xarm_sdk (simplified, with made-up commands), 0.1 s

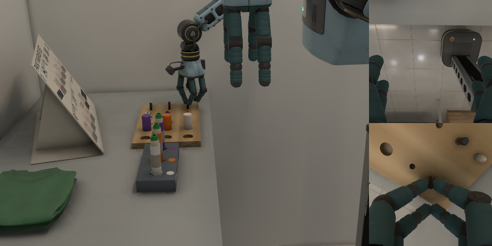R 381 -469 46, 0 0 -100, 59 -80 0, 3, tips 19 -9 130, 19 10 130, -19 6 129, -19 -6 129. L 293 360 377, 0 0 -100, 0 -100 0, 112, tips 19 66 131, 19 -66 131, -19 -66 131, -19 66 131. Base. Camera 362 1048 560, 3 -93 -37, -100 -2 -4
right.set_servo_cartesian([381.5, -468.9, 45.9, -179.9, 0.1, 36.5])
right.set_gripper_position(21)
right.move_thumb(18.7, -9.0, 130.3)
right.move_index(18.6, 9.9, 130.4)
right.move_middle(-18.6, 6.3, 128.8)
right.move_ring(-18.6, -5.8, 129.0)
left.set_servo_cartesian([292.5, 359.9, 377.2, -180.0, 0.1, 0.0])
left.set_gripper_position(850)
left.move_thumb(18.6, 66.1, 131.0)
left.move_index(18.6, -66.1, 131.0)
left.move_middle(-18.6, -66.1, 131.0)
left.move_ring(-18.6, 66.1, 131.0)
base.move(0.0, 0.0, 0.0)

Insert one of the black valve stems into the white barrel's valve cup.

right.set_servo_cartesian([381.6, -467.1, 68.3, -179.9, 0.1, 36.4])
right.set_gripper_position(0)
right.move_thumb(18.7, -1.9, 127.5)
right.move_index(18.6, -1.5, 125.6)
right.move_middle(-18.6, -1.3, 125.5)
right.move_ring(-18.6, 1.9, 125.6)
left.set_servo_cartesian([292.3, 360.0, 377.2, -180.0, 0.1, 0.0])
